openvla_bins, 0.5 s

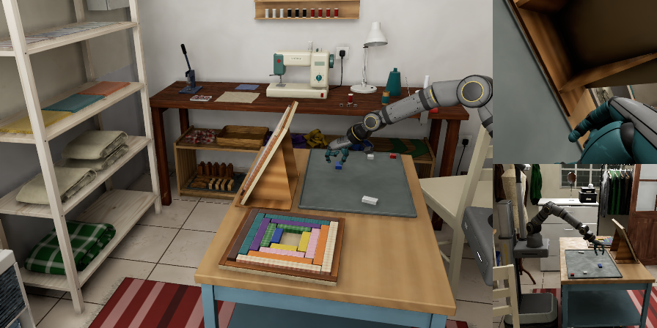R 317 -10 1572, 2 72 69, -98 -13 16, 17, tips 13 18 105, 12 60 105, 6 37 62. Base. Camera 702, -3 -91 -40

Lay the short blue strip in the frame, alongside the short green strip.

146 122 177 136 130 119 55 128 128 128 128 128 128 128 128 128 128 128 128
